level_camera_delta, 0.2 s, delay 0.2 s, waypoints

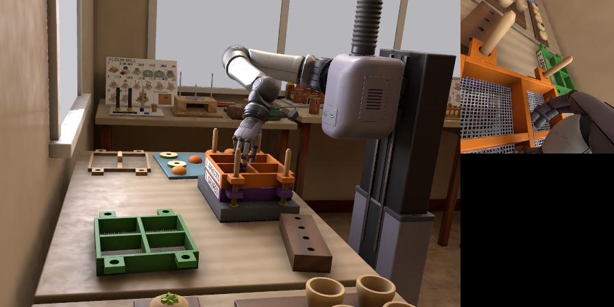R 65 320 1136, 0 100 -1, -50 -1 -87, 35, tips 12 15 104, 19 62 105, 6 62 105, -9 35 49. Base. Camera 420, 2 25 97, 100 -7 0

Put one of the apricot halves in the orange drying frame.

R499482501501499501504t500500500i501502500m500502500r500499505 B500500500
